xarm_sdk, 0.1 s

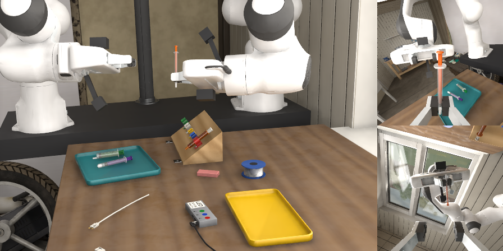R 529 -131 999, 26 97 -1, -93 25 -26, 40. L 553 -25 957, -43 -90 -5, -83 42 -36, 5. Camera 1641 -246 1162, -94 21 -27, 22 97 -3
right.set_servo_cartesian([529.5, -131.0, 998.6, -91.4, 74.8, -16.5])
right.set_gripper_position(426)
left.set_servo_cartesian([552.8, -25.1, 957.2, -98.6, -68.9, 162.2])
left.set_gripper_position(55)

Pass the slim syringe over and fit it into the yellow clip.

right.set_servo_cartesian([525.2, -180.4, 998.5, -90.2, 75.1, -14.8])
left.set_servo_cartesian([544.9, -26.3, 949.6, -102.3, -64.9, 157.1])
left.set_gripper_position(2)
